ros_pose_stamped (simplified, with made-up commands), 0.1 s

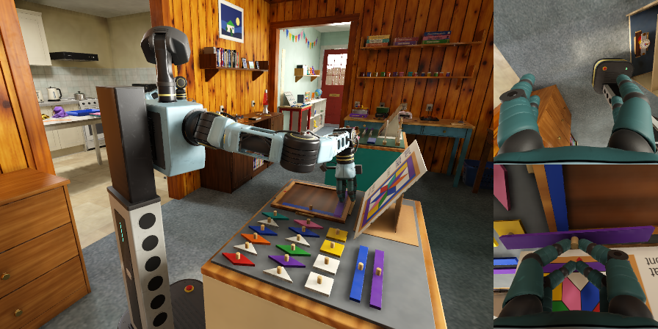R 475 -494 90, 4 -16 -99, 96 29 0, 7, tips 19 -13 130, 19 10 130, -19 6 128, -19 -6 128. L 355 449 261, 0 0 -100, 0 -100 0, 112, tips 19 66 131, 19 -66 131, -19 -66 131, -19 66 131. Base. Camera -389 -890 504, 64 70 -31, 74 -68 0
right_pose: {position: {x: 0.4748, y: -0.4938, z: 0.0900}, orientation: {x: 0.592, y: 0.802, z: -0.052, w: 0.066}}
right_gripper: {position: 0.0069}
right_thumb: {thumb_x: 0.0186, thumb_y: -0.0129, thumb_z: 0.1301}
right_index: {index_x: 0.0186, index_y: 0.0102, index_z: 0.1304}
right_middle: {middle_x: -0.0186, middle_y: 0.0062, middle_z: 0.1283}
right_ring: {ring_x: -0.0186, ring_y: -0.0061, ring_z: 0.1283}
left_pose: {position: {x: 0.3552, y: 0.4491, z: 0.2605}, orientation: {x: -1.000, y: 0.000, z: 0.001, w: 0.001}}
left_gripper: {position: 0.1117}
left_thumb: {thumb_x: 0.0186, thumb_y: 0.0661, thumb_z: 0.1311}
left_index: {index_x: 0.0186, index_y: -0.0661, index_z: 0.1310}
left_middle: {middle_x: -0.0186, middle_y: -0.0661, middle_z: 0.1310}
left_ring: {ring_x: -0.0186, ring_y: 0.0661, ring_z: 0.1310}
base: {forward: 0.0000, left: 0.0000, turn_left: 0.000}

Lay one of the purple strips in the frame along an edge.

right_pose: {position: {x: 0.5306, y: -0.4675, z: 0.0873}, orientation: {x: 0.591, y: 0.802, z: -0.052, w: 0.072}}
right_gripper: {position: 0.0000}
right_thumb: {thumb_x: 0.0186, thumb_y: -0.0053, thumb_z: 0.1273}
right_index: {index_x: 0.0186, index_y: -0.0013, index_z: 0.1255}
right_middle: {middle_x: -0.0186, middle_y: 0.0007, middle_z: 0.1258}
right_ring: {ring_x: -0.0186, ring_y: -0.0006, ring_z: 0.1258}
left_pose: {position: {x: 0.3552, y: 0.4491, z: 0.2604}, orientation: {x: -1.000, y: 0.000, z: 0.001, w: 0.000}}
base: {forward: 0.0001, left: 0.0001, turn_left: 0.000}
